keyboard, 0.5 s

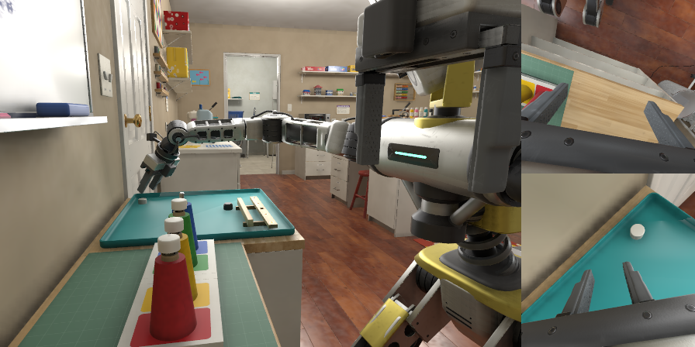R -352 224 999, -54 82 20, 36 1 93, 42. L 122 35 257, 0 100 0, 31 0 -95, 110. Base. Camera 304, 0 18 98, 100 0 0

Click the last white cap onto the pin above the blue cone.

R> a40 f30 w81 i3 q3 j5
